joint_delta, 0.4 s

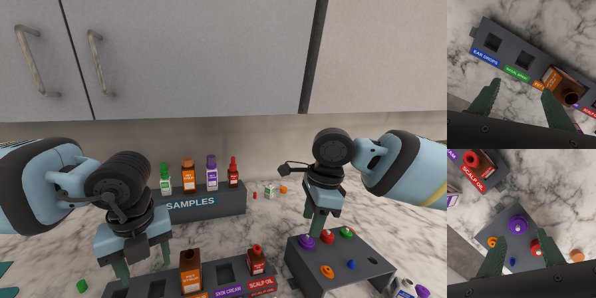R joints 127 45 -86 102 101 -100 -18, 495 -226 162, 1 0 -100, 97 -24 0, 47. L joints 140 41 -101 121 -72 86 -74, 402 156 143, 1 0 -100, 47 -88 0, 64. Torso joints 423. Base. Camera 198 0 472, 94 0 -34, 0 -100 0

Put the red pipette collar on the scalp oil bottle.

R481554519482478478189500 L500500500500500500500500 B500500500
